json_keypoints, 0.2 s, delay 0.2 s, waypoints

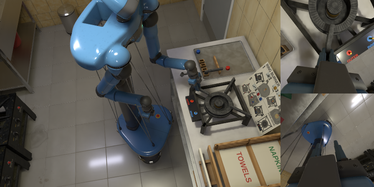R 196 -217 109, 0 0 -100, 0 -100 0, 44. L 457 97 153, 32 -9 -94, -25 -97 0, 13. Base. Camera 633 -944 1716, -30 47 -83, 92 37 -12
{"right": {"points": [195.6, -217.0, 228.6, 195.4, -184.7, 108.6, 195.6, -249.1, 108.6]}, "left": {"points": [418.1, 108.1, 266.0, 452.6, 81.3, 153.0, 461.0, 113.6, 152.9]}, "base": [0.0, 0.0, 0.000]}

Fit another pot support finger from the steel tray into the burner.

{"right": {"points": [195.3, -216.4, 228.5, 195.1, -184.2, 108.6, 195.3, -248.6, 108.5]}, "left": {"points": [416.1, 107.8, 256.3, 453.3, 87.9, 143.5, 458.3, 107.7, 143.5]}, "base": [0.2, -0.4, 0.000]}
